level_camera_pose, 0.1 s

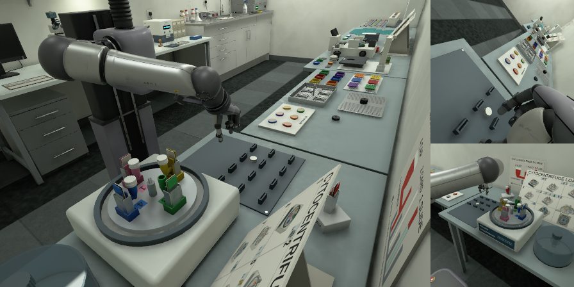R 13 340 601, -1 100 0, 58 0 82, 25, tips 13 13 104, 13 66 105, 6 37 62, -8 34 55. Base. Camera 489, -3 52 85, 100 5 0
R503585400499600500558500582025t500500500i500500500m500500500r500500500 B500500500

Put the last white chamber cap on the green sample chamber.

R515595410500600500558500582025
